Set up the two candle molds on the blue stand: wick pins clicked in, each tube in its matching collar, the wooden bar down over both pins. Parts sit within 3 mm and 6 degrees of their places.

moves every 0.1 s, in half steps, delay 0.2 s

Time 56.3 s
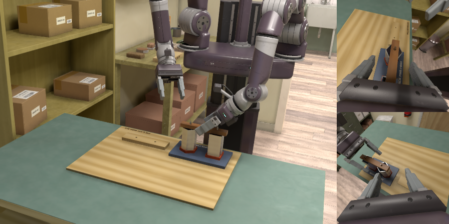C522 R513620587519567429403500474065e497512626 L539639568433569527537499593094e590534572

L519444496
L534436490
L547434484
L551436483
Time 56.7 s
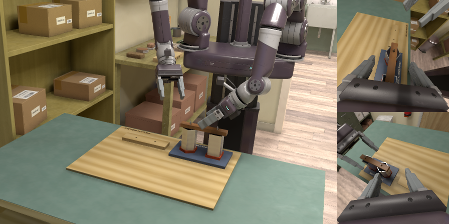C522 R513620587519567429403500474065e497512626 L541631567433569527537499593094e593527573

L549442484
L538454487
L527468492
L519478494
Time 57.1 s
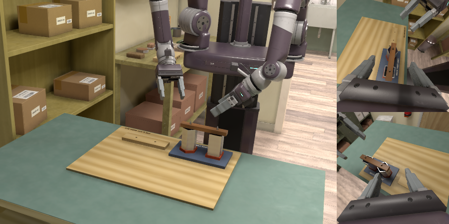C522 R513620587519567429403500474065e497512626 L551618563433569527537500593094e602515575

L512486498
hold
hold
L502498502
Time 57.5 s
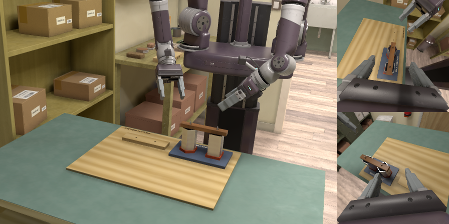C522 R513620587519567429403500474065e497512626 L555613561433569527537499593094e605512576

hold
hold
hold
hold
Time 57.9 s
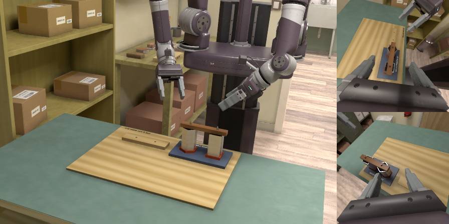C522 R513620587519567429403500474065e497512626 L555613561433569527537499593094e606512576

hold
hold
hold
hold
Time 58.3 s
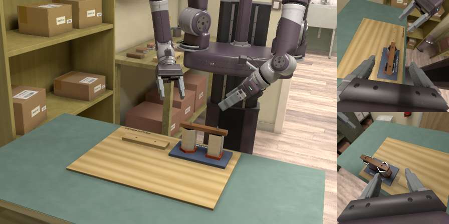C522 R513620587519567429403500474065e497512626 L555613561433569527537499593094e606512576

done
